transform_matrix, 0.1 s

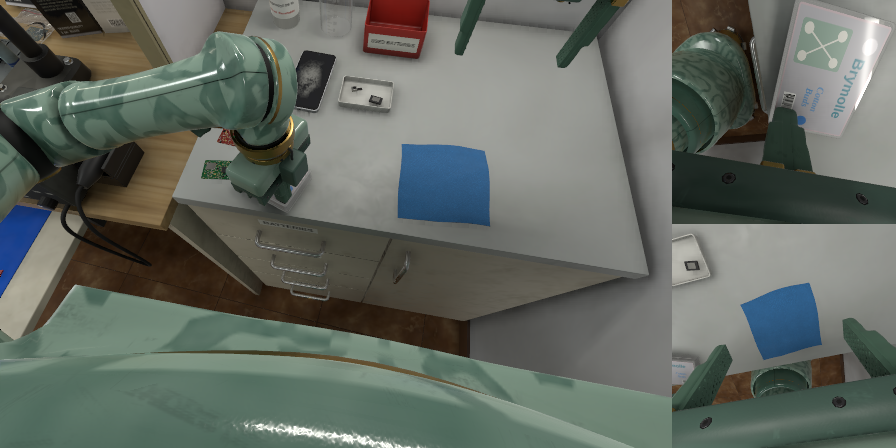R 529 -138 205, 0 0 -100, 0 -100 0, 110. L 375 132 39, 0 1 -100, 94 -33 0, 0. Camera 161 10 460, 39 7 -92, 18 -98 0
right matrix: 1.000 0.000 -0.002 0.529 0.000 -1.000 0.000 -0.138 -0.002 0.000 -1.000 0.205; gripper: 0.110
left matrix: 0.330 0.944 -0.001 0.375 0.944 -0.330 0.005 0.132 0.004 -0.003 -1.000 0.039; gripper: 0.000

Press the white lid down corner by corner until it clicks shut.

right matrix: 1.000 0.000 -0.001 0.529 0.000 -1.000 0.000 -0.138 -0.001 0.000 -1.000 0.206
left matrix: 0.331 0.944 -0.001 0.381 0.944 -0.331 0.004 0.151 0.004 -0.003 -1.000 0.049
